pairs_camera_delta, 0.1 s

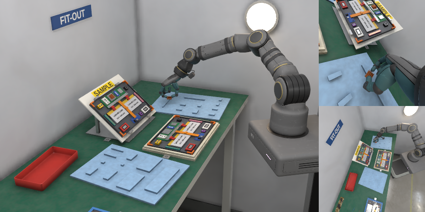R 45 -36 1840, 3 93 37, -100 4 -1, 8, tips 15 24 91, 15 54 92, 5 36 55. Base. Camera 764, -3 -91 -41

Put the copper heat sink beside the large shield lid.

position x=-4 y=+28 z=-66 rotation rx=-1.0 ry=-14.4 rz=-6.5 grip=-8 thumb thumb_x=+1 thumb_y=+5 thumb_z=-2 index index_x=+1 index_y=-5 index_z=-2 middle middle_x=+0 middle_y=+0 middle_z=-2 | base forward=+0 left=+0 turn_left=+0.0
